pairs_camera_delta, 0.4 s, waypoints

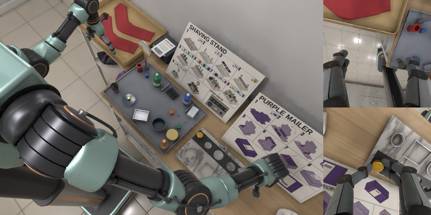R 343 282 892, 1 42 91, -97 -20 10, 17, tips 0 -18 145, 12 17 146, -12 16 146. L -288 -307 1068, 0 42 91, 79 55 -25, 126, tips 0 75 145, 12 -74 147, -12 -74 147. Base. Camera 1032, 0 -41 -91

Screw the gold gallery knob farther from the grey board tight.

R: position x=-1 y=+1 z=-1 rotation rx=+0.5 ry=+22.0 rz=+48.6 grip=-15 thumb thumb_x=+0 thumb_y=+20 thumb_z=-9 index index_x=+0 index_y=-18 index_z=-6 middle middle_x=+0 middle_y=-15 middle_z=-6 | L: position x=+0 y=+0 z=+0 rotation rx=+0.0 ry=+0.1 rz=+0.0 | base forward=+0 left=+1 turn_left=+0.0
